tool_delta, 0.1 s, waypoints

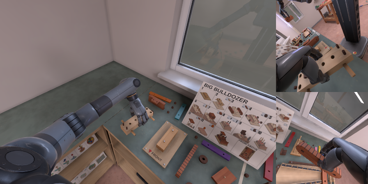R 617 383 -62, 1 100 0, 90 -1 43, 13, tips 16 32 123, 25 61 124, 6 61 125, -14 61 121. L -6 635 457, -1 100 -1, -64 0 77, 52, tips 17 -12 123, 27 -81 125, 6 -81 125, -16 -81 121. Base. Head 24 42. Camera 727, 0 67 74, 100 0 0

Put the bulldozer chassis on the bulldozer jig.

R500500500500500500487t502528489i499483494m500492497r500495498 L488472483500500501486t503467492i499519497m500511498r500504499 E498500
